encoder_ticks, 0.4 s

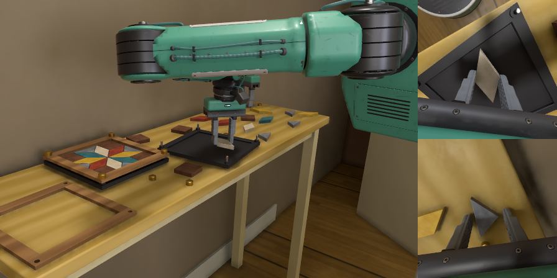R joints 80 35 -93 45 91 -78 -62, 770 -413 879, 0 0 -100, 96 -29 0, 51. L joints 83 37 -99 116 -101 80 -132, 483 114 908, 1 -1 -100, 55 84 0, 37. Torso joints 665. Base. Camera -171 976 1280, 60 -73 -33, -76 -64 4
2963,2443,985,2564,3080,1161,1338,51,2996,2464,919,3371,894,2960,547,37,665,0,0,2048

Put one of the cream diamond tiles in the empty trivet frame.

2963,2443,985,2565,3079,1161,1338,51,2986,2459,911,3364,882,2957,548,0,665,0,0,2048
